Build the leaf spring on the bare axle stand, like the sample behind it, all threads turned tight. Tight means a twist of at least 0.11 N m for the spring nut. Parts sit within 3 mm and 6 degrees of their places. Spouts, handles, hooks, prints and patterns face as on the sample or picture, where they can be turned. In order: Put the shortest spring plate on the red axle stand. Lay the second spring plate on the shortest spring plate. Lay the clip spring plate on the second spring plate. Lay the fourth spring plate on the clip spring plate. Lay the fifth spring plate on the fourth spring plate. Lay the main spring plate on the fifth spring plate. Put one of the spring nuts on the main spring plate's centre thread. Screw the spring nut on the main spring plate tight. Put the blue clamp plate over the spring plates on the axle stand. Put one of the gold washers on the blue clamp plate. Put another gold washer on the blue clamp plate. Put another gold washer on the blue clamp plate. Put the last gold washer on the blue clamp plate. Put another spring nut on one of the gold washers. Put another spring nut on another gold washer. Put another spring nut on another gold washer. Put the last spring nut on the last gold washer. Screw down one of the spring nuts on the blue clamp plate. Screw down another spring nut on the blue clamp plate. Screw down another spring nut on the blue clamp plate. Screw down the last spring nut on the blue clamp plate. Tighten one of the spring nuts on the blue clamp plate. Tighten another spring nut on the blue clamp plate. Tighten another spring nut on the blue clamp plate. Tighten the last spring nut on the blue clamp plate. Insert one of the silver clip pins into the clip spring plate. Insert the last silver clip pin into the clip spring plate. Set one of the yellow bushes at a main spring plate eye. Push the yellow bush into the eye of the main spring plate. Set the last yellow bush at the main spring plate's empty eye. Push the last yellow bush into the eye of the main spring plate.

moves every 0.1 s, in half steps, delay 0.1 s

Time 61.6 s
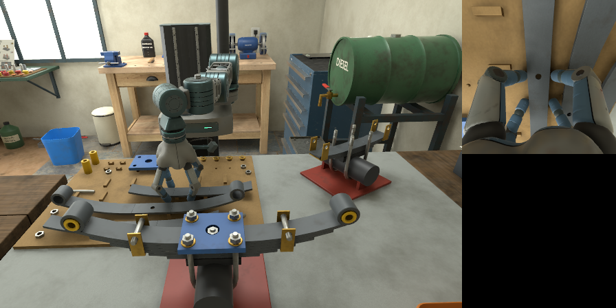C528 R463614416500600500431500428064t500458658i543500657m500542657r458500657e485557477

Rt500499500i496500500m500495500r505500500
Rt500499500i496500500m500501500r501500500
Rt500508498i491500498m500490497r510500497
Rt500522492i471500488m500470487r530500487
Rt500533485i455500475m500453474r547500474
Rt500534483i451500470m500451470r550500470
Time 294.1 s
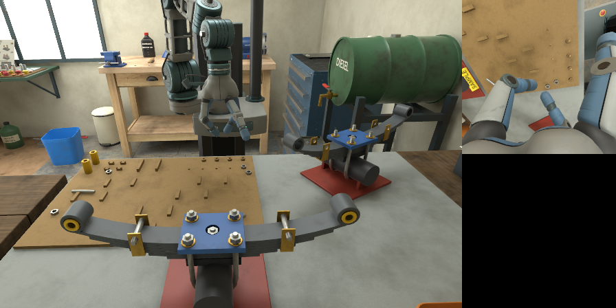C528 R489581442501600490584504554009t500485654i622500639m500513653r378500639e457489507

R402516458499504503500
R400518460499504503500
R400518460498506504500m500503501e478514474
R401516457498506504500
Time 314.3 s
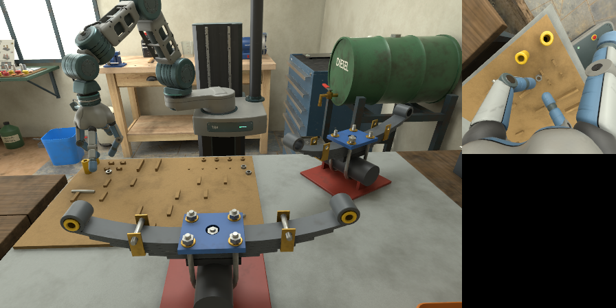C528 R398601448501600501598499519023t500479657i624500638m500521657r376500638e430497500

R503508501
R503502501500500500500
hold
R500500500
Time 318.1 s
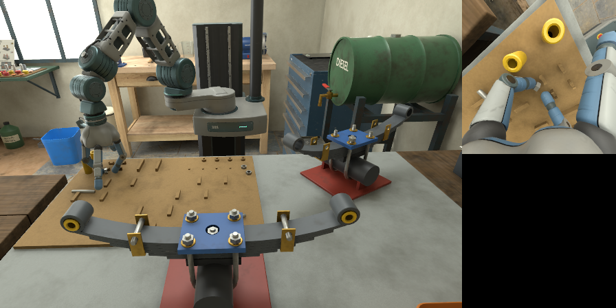C528 R399614447500600500598500519020t500478658i624500639m500518657r376500638e427501493

Rm500495500
Rm500495500
Rm500495500
Rm500495500
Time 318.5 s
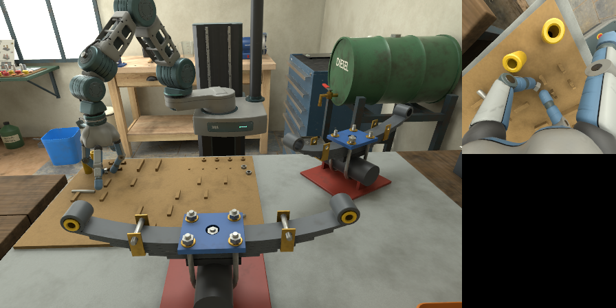C528 R399614447500600500598500519015t500478657i624500639m500513657r376500638e427501493

Rm500496500
Rm500496500
Rt500505498m500494496
Rt500518491i498500502m500476483r505500504
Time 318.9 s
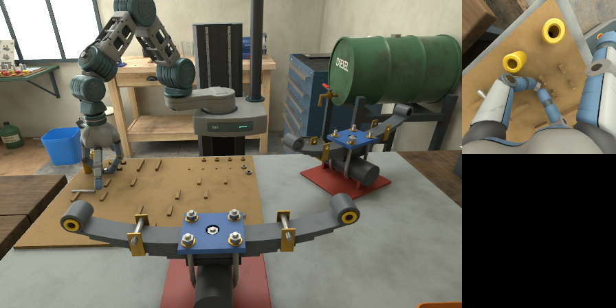C528 R399614447500600500598500519010t500478657i624500639m500508657r376500638e427501493

Rt500528482i494500505m500463466r507500506
Rt500529481i493500506m500462463
Rt500526482i493500506m500464465r507500505
Rt500525483i493500505m500465466r507500505
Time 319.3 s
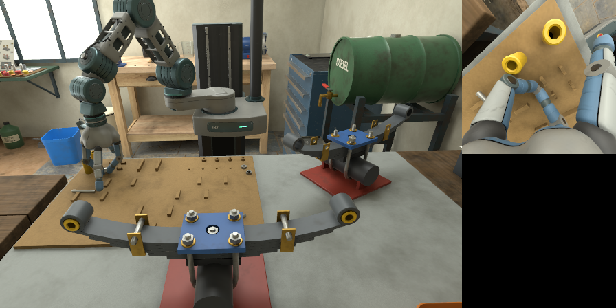C528 R399615447500600500598500519000t500485654i618500643m500501653r382500643e427501493

Ri493500505r507500505
Ri493500505r507500505
R500498500i493500505r507500505
R500490500i493500505r507500504
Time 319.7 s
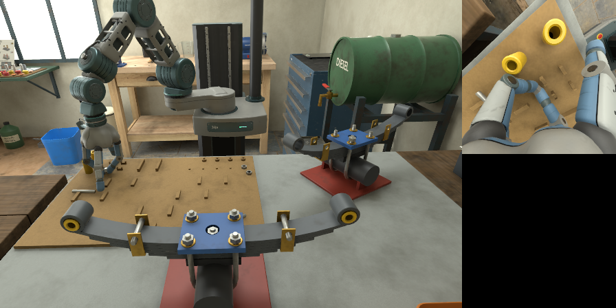C528 R399615447500600500598500519000t500485654i611500649m500501653r390500649e426501493

R500482500i495500503r507500504
R500480500i499500501r508500504
R499480498i501500499r507500504
R500478500i500500499r506500503
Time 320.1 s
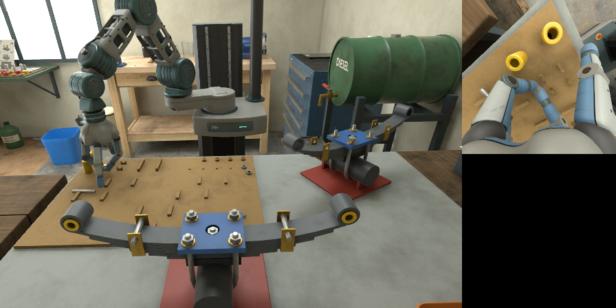C528 R399611447500600500598500519000t500485654i606500652m500501653r398500654e427500495

R500480500i502500499
hold
Ri497500501
Ri499500500
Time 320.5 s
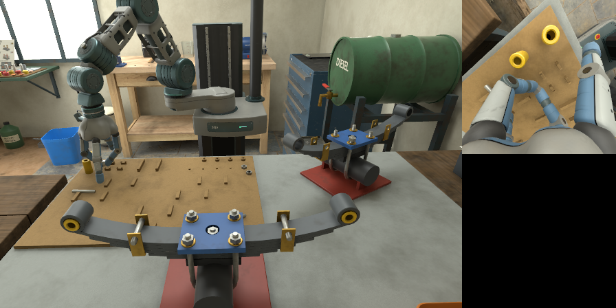C528 R399608447500600500598500519000t500485654i608500651m500501653r403500656e428499496

hold
R502504499i496500502
R502512499
R500520500i494500503m500465467
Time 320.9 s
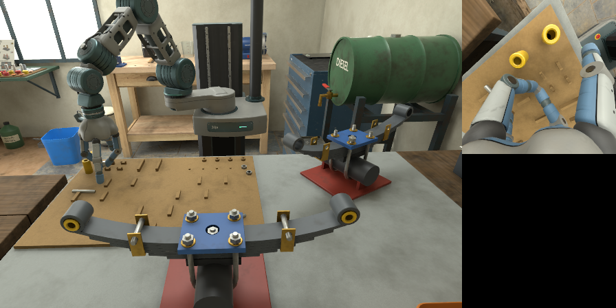C528 R399609447500600500598500519000t500485654i604500653m500501653r403500656e428499496

R500522500
R500518500i496500502
hold
R500502500
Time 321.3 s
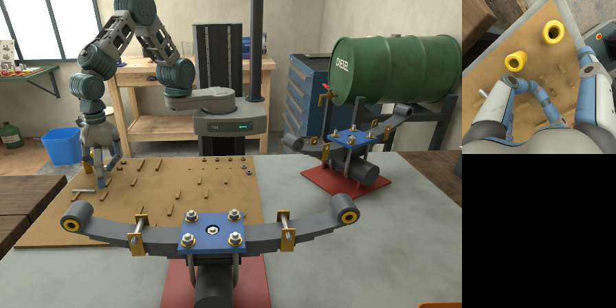C528 R399613447500600500598500519000t500485654i599500655m500501653r403500656e427500494

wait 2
Rt500515492m500479484
Rt500501500m500498499
Rt500498500m500502500
Rt500497500m500504500
Rt500497499m500503499
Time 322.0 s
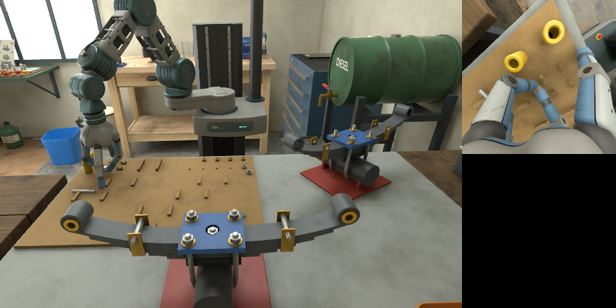C528 R399613447500600500598500519001t500483655i598500656m500503654r403500656e427500494

hold
hold
hold
R500492500
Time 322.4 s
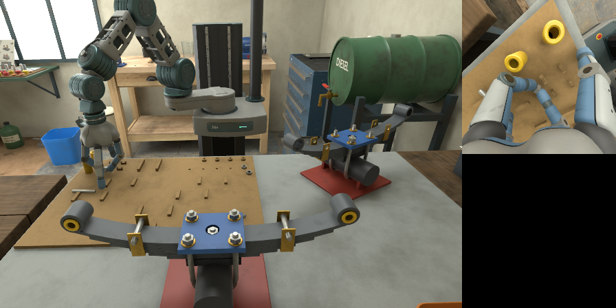C528 R399613447500600500598500519007t500480654i598500656m500506653r403500656e427500494

R500474500
R500460500
R500458500
R500468500
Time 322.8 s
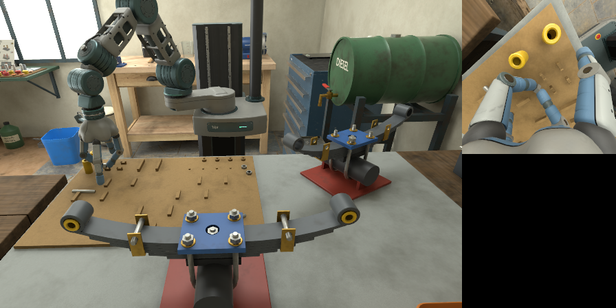C528 R399608447500600500598500519007t500480654i598500656m500506653r403500656e428499496

hold
hold
R500500500
hold
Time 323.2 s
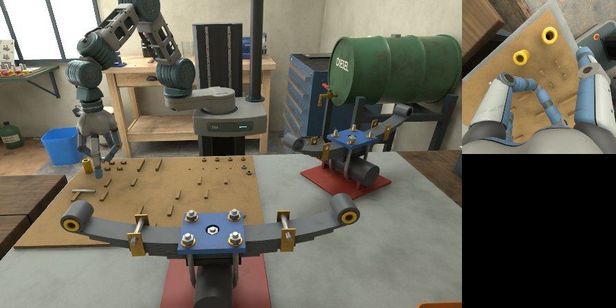C528 R399604447500600500598500519007t500480654i598500656m500506653r403500656e429497498

hold
hold
hold
hold
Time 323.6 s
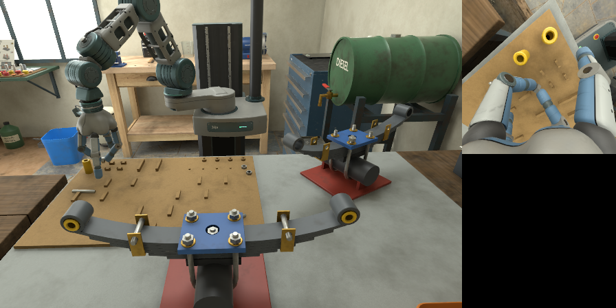C528 R399604447500600500598500519007t500480654i598500656m500506653r403500656e429497498

hold
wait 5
R500476500
R500448500
R500422500
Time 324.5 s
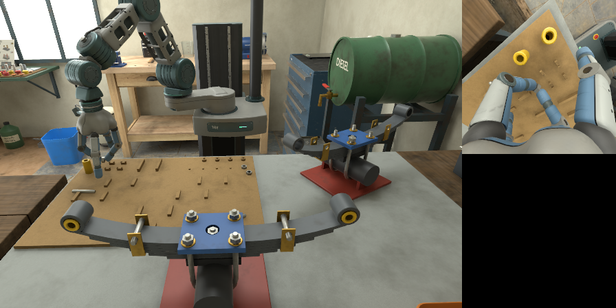C528 R399602447500600500598500519007t500480654i598500656m500506653r403500656e430497498

R500412500
R500422500
R500442500
R499470498
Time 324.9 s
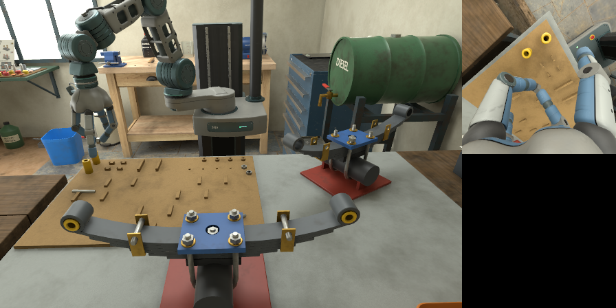C528 R399585447500600500598500519007t500480654i598500656m500506653r403500656e434493505

hold
hold
hold
hold
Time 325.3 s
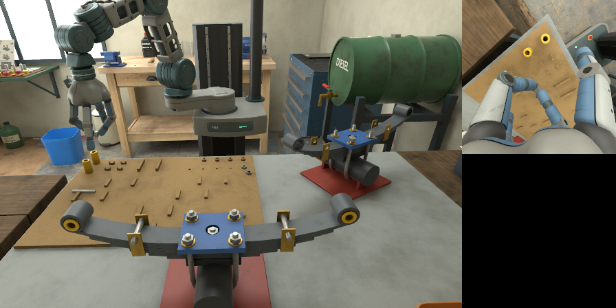C528 R399582447500600500598500519007t500480654i598500656m500506653r403500656e435493505

R496506500t500499500
R488514500
R472532501e475512490
R455550500t500499501i510500495m500510502r490500495
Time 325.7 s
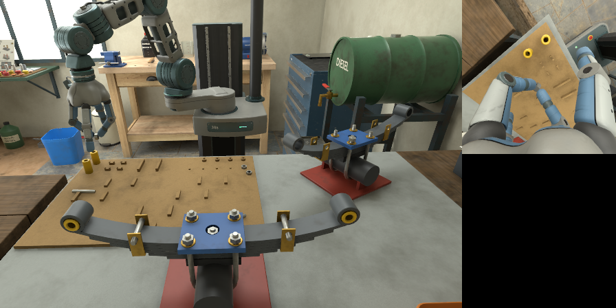C528 R398583447500600500598500519008t500479654i598500656m500506653r403500656e434493504

R444568502t500500502i515500491m500513503r485500492
R441576500t500501503i515500491m500513504r483500489
R451574501t500500502i513500491r486500490
R462564503i513500490m500505502r487500490
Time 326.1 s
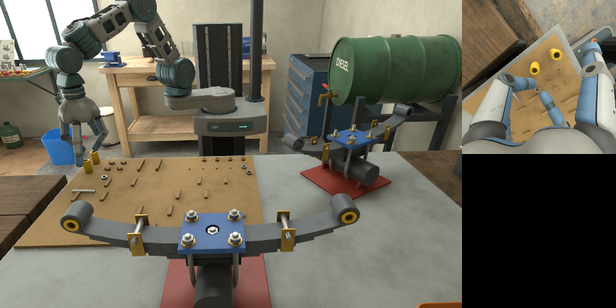C528 R386598447501600501598499519020t500479656i611500648m500518656r388500648e423501497

R479542501i510500491r492500494
R493522500i507500494r494500496
R500508500r496500497
hold
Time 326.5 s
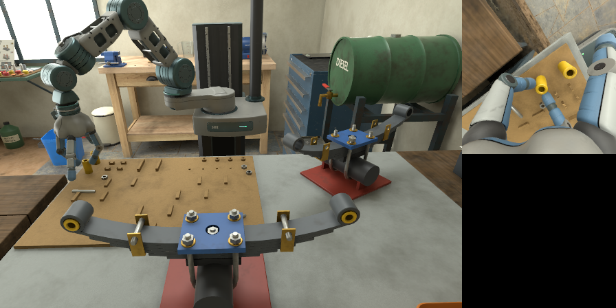C528 R382606447501600500598499519024t500479657i622500640m500521657r379500640e420503495

Ri501500499
Rt500499501
hold
hold
R518502491
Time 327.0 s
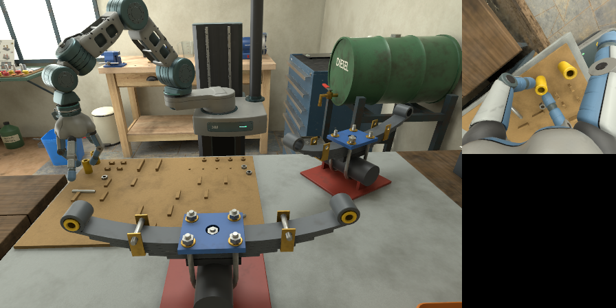C528 R382607448500600500598500519025t500478658i624500638m500521657r376500638e420503495

R539506480
R562508470
R571510466
R560518471
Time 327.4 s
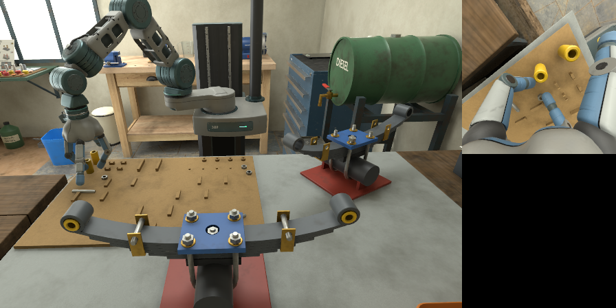C528 R393608442500600500598500518025t500477658i624500638m500521657r376500638e425502492

R542528480
R520532490
R505530497
R500518500
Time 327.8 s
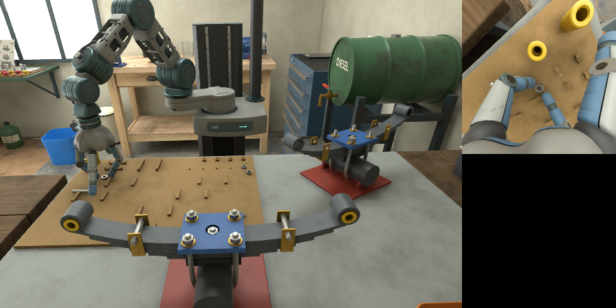C528 R399614439500600500598500519025t500478658i624500638m500521657r376500638e427503488

hold
hold
Rt500505500m500496500
hold
hold
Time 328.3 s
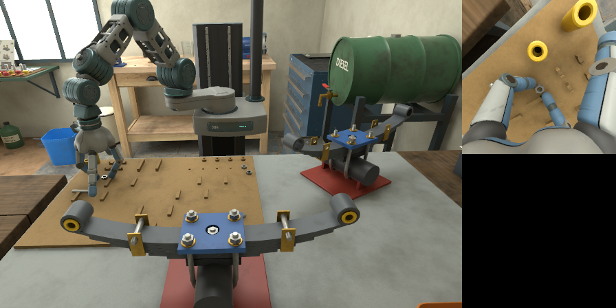C528 R399614439500600500598500518024t500478657i624500638m500521657r376500638e426504488

Rt500505500m500496500
Rt500505500m500496500
Rm500496500
Rt500505497i499500501m500492496
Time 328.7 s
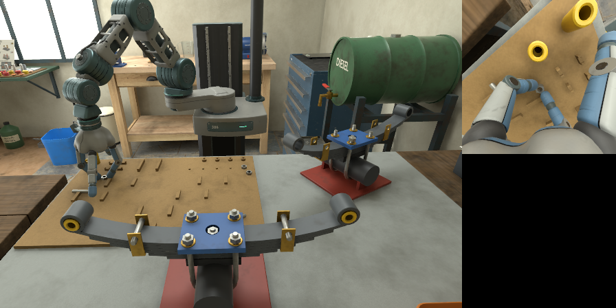C528 R398614439500600500598500518014t500484657i624500638m500517657r376500638e426504488

Rt500517489i496500504m500473483r503500503
Rt500525483i494500505m500463472r506500505
Rt500520488i493500506m500469479r507500506
Rt500514493i493500505m500476485r506500505
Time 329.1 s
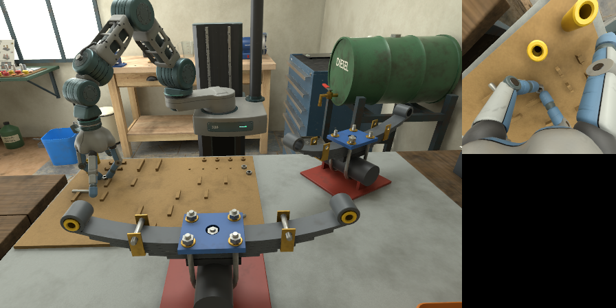C528 R399614439500600500598500519006t500489654i621500641m500514655r378500640e426504488

Rt500511494i493500505r507500505
Rt500512493i493500505m500479486r506500504
R499512503i494500504m500478485r505500504
Rt500513492i494500504m500477484r506500504
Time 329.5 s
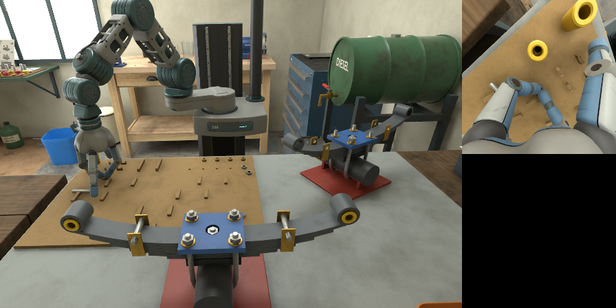C528 R399614439500600500598500519000t500492653i613500647m500510653r386500647e426504488

R499508503t500514491i495500503m500476483
R499500503m500475483r501500501
R499492503t500515490i497500502m500474481r502500501
R499484503
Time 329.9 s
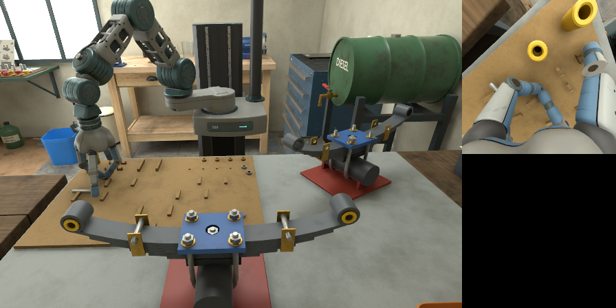C528 R399614439500600500598500519000t500492653i607500650m500510654r391500650e426503488

R498478501t500516489i498500501m500472479r500500499
R499476498t500517488i498500501m500471478r502500501
R500482500i498500501m500471477r504500502
R500490500t500518487i498500501m500470476r505500503
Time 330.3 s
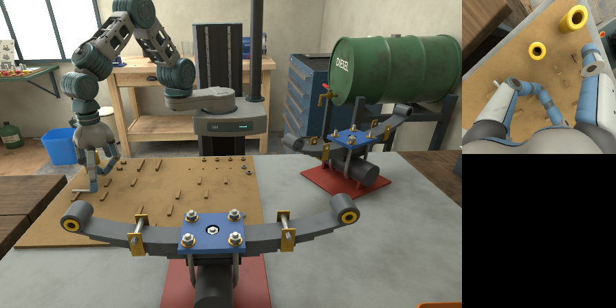C528 R399610439500600500598500519000t500491653i605500652m500510654r392500650e427502490

hold
R500500500t500519486i498500501m500468474r503500502
hold
R504498500t500521485i498500501m500467472r502500501
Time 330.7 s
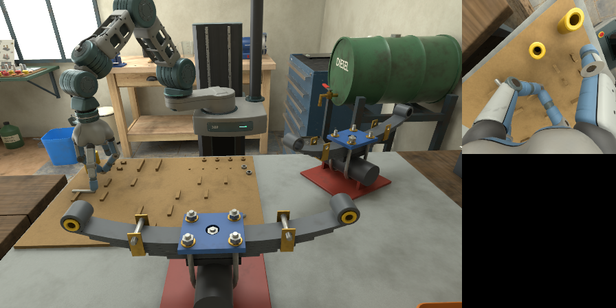C528 R399609439500600500598500519000t500492653i603500653m500510654r397500653e428501490

R511496502i498500501m500466471r502500501
R529494505500496500500t500522484i497500502m500465470r502500501
R551488510500490500500
R574480512500486500500t500523483i498500501m500464468r502500501
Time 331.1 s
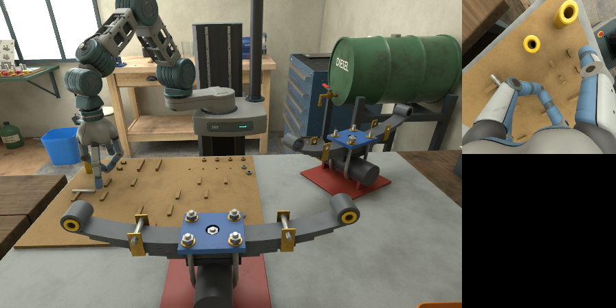C528 R403608440500600500598500520000t500492653i601500654m500510654r399500654e429500491

R592476517500484500500t500523482i498500501m500463467r502500501
R600474519500482500500
R603472519502482499500
R605472518502482499500
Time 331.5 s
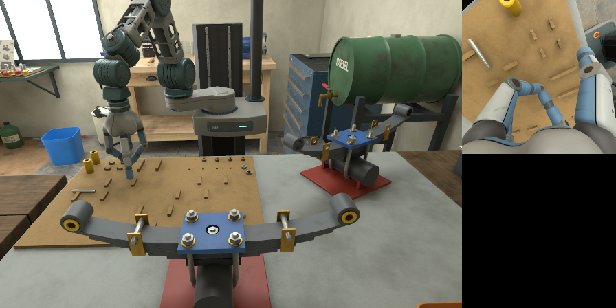C528 R423602443499600500595501532000t500492653i599500655m500510654r401500655e439494498

R605472518502482499500i499500500r502500501e533486540
R606472520502482499500
R604472521501482497500
R606472517501482497500
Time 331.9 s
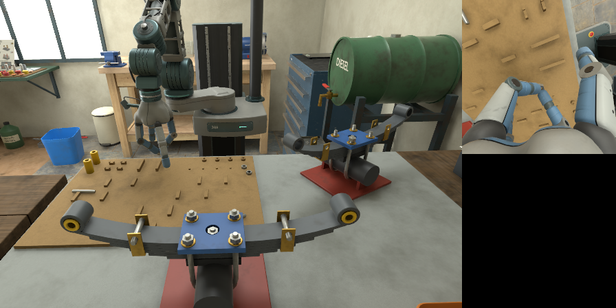C528 R445596447499600500589501545000t500492653i598500655m500510654r402500656e447491506

R605472518502482499500
R605472518502482499500
R606474517502482499500
R605474516502482499500
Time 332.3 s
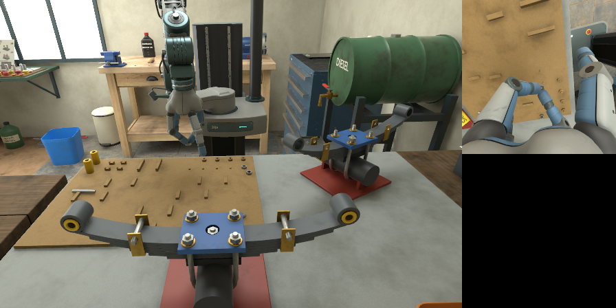C528 R468590451500600500583500556000t500492653i597500655m500510654r402500656e452489512

R604472514502482499500
R606472510501482497500
R607472507501480497500
R605472504500480500500
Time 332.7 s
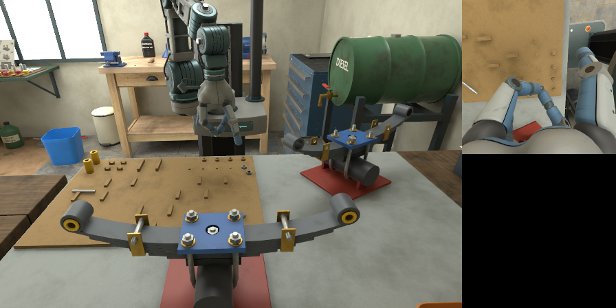C528 R494583454500600500573500568000t500492653i597500655m500510654r402500656e457489509

R605472501500482500500
R606474498502482499500
R607474496502482499500
R606472494499482498500
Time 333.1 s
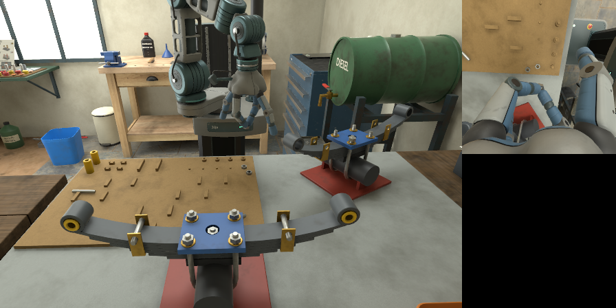C528 R516577454500600501563500578000t500492653i597500655m500510654r402500656e467489501

R606472494499482498500
R606474494499482498500
R606474491500482500500
R606474491500482500500
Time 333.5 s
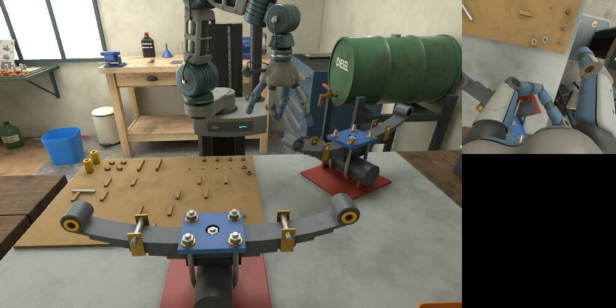C528 R536572452500600500553500585000t500492653i597500655m500510654r402500656e478490495

R606474491500482500500
R604472492499482498500
R606472491499482498500
R606474491499482498500
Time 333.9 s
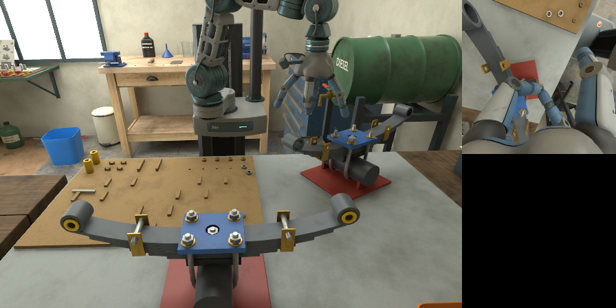C528 R559566450500600500541500591000t500492653i597500655m500510654r402500656e496492488

R606476491500482500500
R603486493500482500500
R598508494499482498500e587538477
R578532495499486498500
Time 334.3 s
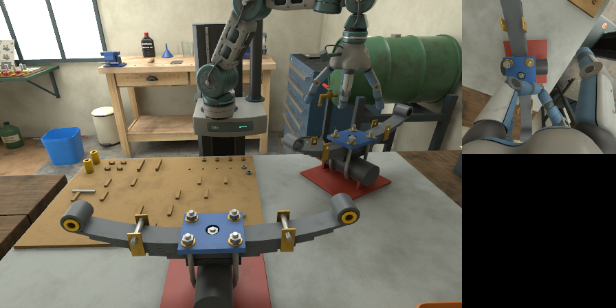C528 R582562448499600500529500596000t500492653i597500655m500510654r402500656e516497482

R544554495
R518552498499498498500
R504534500
R499516498
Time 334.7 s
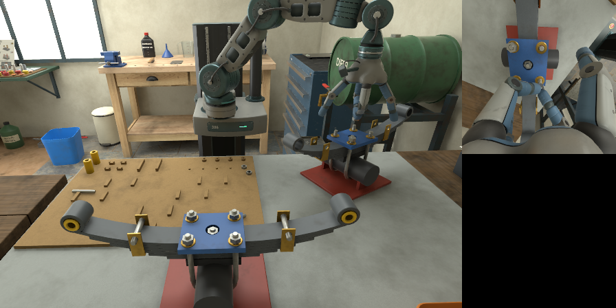C528 R591572448500600500524500597000t500492653i597500655m500510654r402500656e526504479

hold
hold
hold
hold
hold
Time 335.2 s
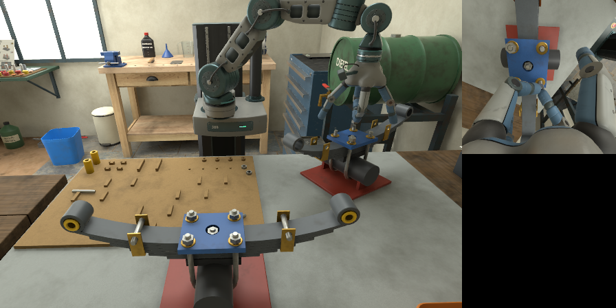C528 R591573447500600500524500597000t500492653i597500655m500510654r402500656e526504479

R499506503
R499512503
R499514503
R500512500
R500512500
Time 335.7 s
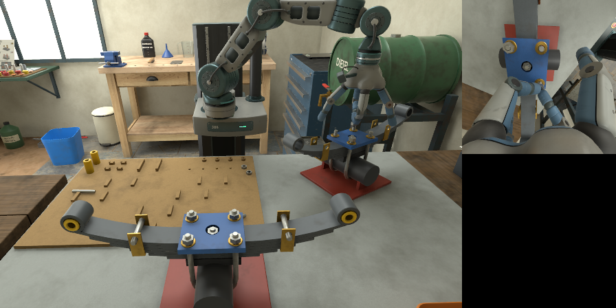C528 R591575448500600500524500597000t500492653i597500655m500510654r402500656e526504480

R500512500
hold
hold
R497502499500516500500
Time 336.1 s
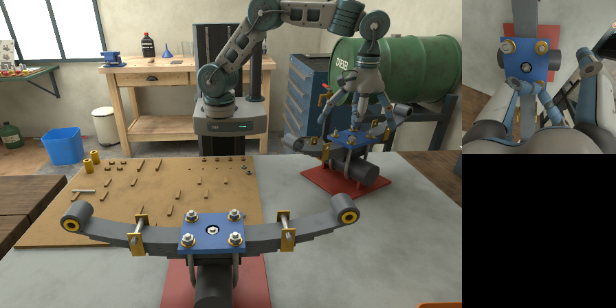C528 R591577448500600500524500597000t500491653i597500655m500510654r402500656e526504479

R497502499500530500500
R497502499500536500500
R498502501500538500500
R498502501500538500500
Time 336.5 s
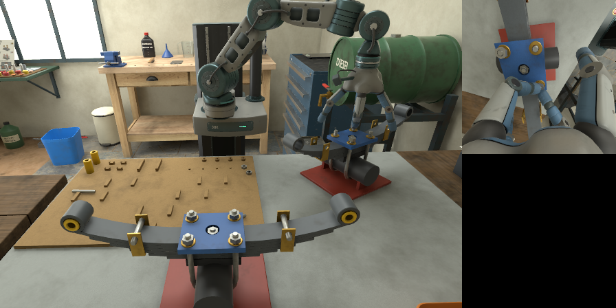C528 R591577448500600500540500592000t500491653i597500655m500510654r402500656e526504479

R498502501500538500500
R498502501501536502500
R498502501501534502500
R498502501500534500500
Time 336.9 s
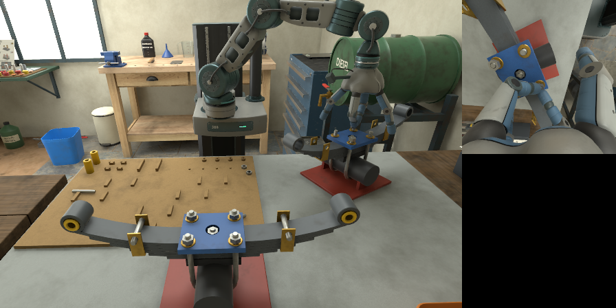C528 R591577448501600500564500577000t500491653i597500655m500510654r402500656e526503480

R498502501500532500500
R498502501501532502500
R498502501501532502500
R498502501500532500500
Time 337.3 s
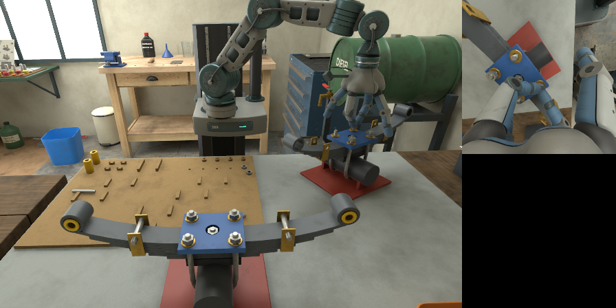C528 R591577448500600500581500559000t500491653i597500655m500510654r402500656e526503480

R498502501500534500500
R498502501500534500500
R498502501500532500500
R499502503501532502500
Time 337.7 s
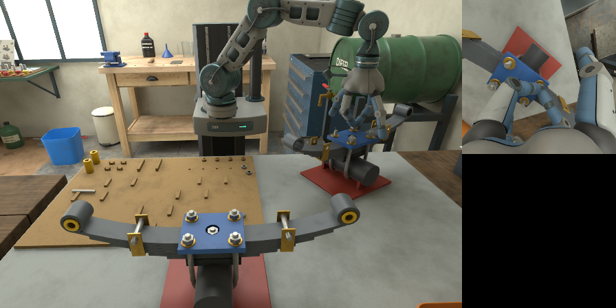C528 R590577448501600500593499537000t500491653i597500655m500510654r402500656e526502480

R499502503501532502500
R499502503500532500500
R499502503500532500500
R499502503501532502500
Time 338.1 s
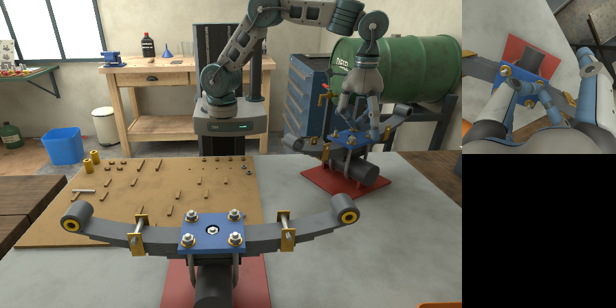C528 R590577448501600500599499514000t500491653i597500655m500510654r402500656e526502480

R499502503501534502500
R499502503500534500500
R499502503500530500500
R499502503500518500500
